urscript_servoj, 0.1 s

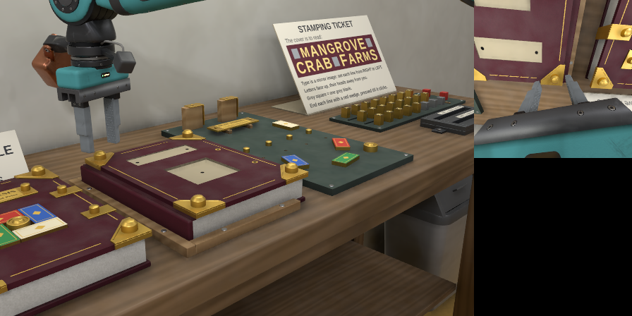R joints -21 22 78 0 80 5, 820 298 66, 0 0 -100, -28 96 0, 48. Base. Camera 78 705 315, 68 -65 -32, -69 -72 -1
servoj([-0.3735, 0.3821, 1.3578, -0.0005, 1.4007, 0.0939])
rq_move(144)
set_base([0.000, 0.000, 0.0000])

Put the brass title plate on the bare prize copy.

servoj([-0.3171, 0.3649, 1.3562, -0.0013, 1.4158, -0.1226])
set_base([0.000, 0.000, 0.0001])
